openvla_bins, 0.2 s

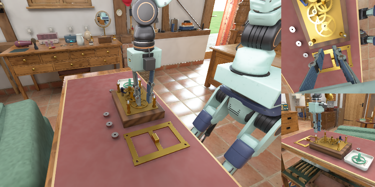R 12 18 542, 1 86 52, 93 -20 32, 30. Base. Camera 428, -1 -86 -52

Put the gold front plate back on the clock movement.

143 163 108 128 132 130 56 128 128 128
